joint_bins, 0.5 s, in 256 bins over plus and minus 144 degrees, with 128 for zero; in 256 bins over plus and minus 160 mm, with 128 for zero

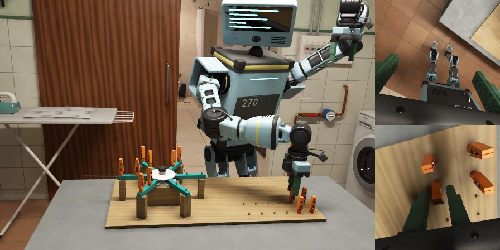R joints 80 28 -68 73 -112 93 -27, 564 -209 925, 0 0 -100, 92 -38 0, 27. L joints 143 28 -85 82 124 -116 63, 404 154 1373, 0 0 -100, 0 -100 0, 110. Torso joints 493. Base. Camera 1293 -1052 1445, -84 47 -27, 47 88 4

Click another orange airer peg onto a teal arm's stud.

128 128 128 128 128 128 128 0 128 128 128 128 128 128 128 255 128 128 128 128
